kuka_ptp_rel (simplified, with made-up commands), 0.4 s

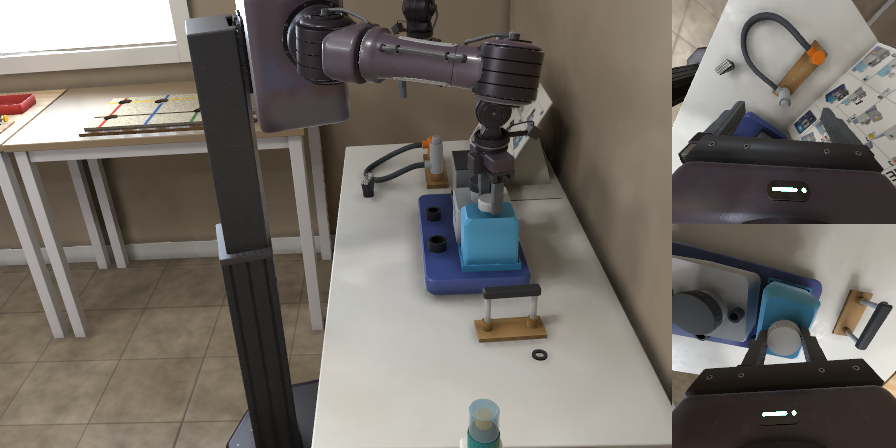R joints 86 42 -105 113 -74 -10 157, 400 -150 184, 0 0 -100, 5 -100 0, 46. L joints 126 71 -136 110 -75 6 -124, 422 373 268, 1 0 -100, 94 34 1, 110. Torso joints 868. Base. Camera -118 -1350 872, 14 86 -49, 98 -20 -8

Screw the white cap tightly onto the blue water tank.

R: PTP_REL {A1 0.07, A2 -0.01, A3 -0.06, A4 -0.07, A5 0.00, A6 0.08, A7 -0.83}
R: GRIP(61.0)
L: PTP_REL {A1 -0.03, A2 -0.02, A3 -0.01, A4 -0.06, A5 0.03, A6 0.02, A7 -0.04}
